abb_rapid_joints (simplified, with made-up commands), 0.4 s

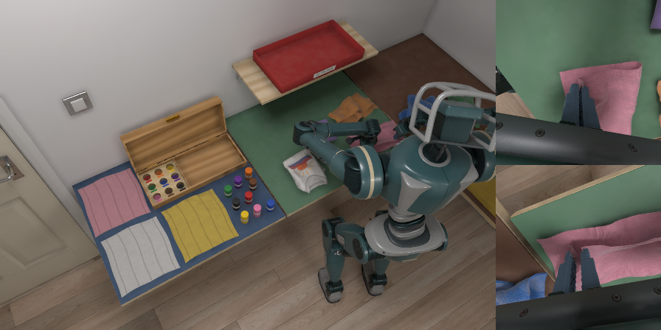R joints 71 51 -99 116 56 -67 59, 415 -177 38, 23 7 -97, -26 97 1, 9. L joints 68 23 -96 111 -124 79 173, 368 15 39, 15 -9 -98, 98 -14 16, 2. Torso joints 373. Base. Camera -598 735 1570, 53 -10 -84, -17 -99 2
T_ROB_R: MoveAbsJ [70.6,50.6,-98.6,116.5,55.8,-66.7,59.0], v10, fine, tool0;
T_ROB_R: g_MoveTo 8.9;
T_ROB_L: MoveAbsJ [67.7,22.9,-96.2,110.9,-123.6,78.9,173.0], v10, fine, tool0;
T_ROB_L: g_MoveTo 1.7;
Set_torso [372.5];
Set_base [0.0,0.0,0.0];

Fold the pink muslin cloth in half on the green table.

T_ROB_R: MoveAbsJ [68.9,48.7,-99.4,117.1,52.9,-66.8,61.7], v60, fine, tool0;
T_ROB_R: g_MoveTo 4.1;
T_ROB_L: MoveAbsJ [62.1,25.6,-94.2,114.2,-129.9,81.4,172.8], v60, fine, tool0;
T_ROB_L: g_MoveTo 0.3;
Set_base [-0.1,0.1,0.0];
